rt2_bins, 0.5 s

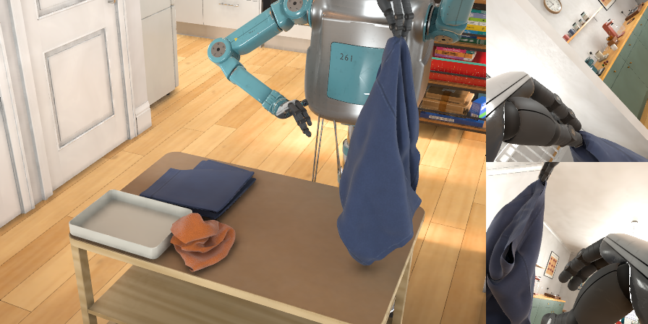R 391 -73 1039, 51 74 -44, 56 10 82, 42, tips 15 18 124, 21 75 126, 4 76 125. L 554 191 1409, 28 33 -90, -58 -69 -43, 0, tips 14 -44 125, 22 -58 126, 4 -54 126. Base. Camera 2005 471 1829, -80 -37 -47, -42 91 0

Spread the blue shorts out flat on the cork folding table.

0 140 150 141 160 173 103 138 128 124 128 128 130 128 128 130 128 128 128 128 128 128 128 255 128 128 128 128 128 128 128 128 128 128 128 128
